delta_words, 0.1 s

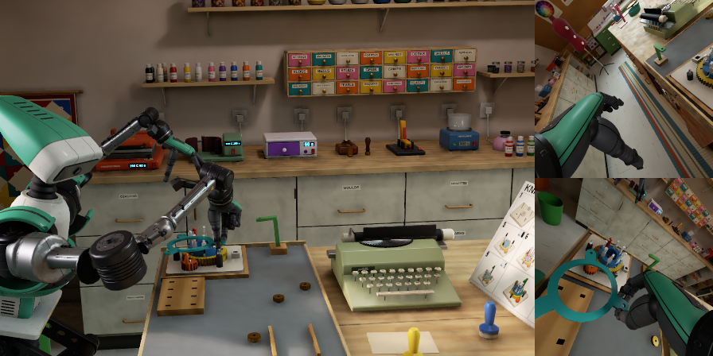R -134 559 1663, -2 100 -1, 10 1 99, 15, tips 15 32 124, 24 62 125, 7 62 125, -10 42 56, -22 42 51. L -273 501 2129, 0 100 -1, -100 0 -8, 96, tips 15 12 123, 21 -106 124, 4 -106 125, -13 -107 122, -28 -104 102. Base. Camera 701, 0 23 97, 100 2 0

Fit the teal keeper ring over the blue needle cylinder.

R left 5 up 5 away 44 cw 18 tipleft 1 close 15t502524491i498488496m499487494r500500500l500500500 L right 0 B500500500
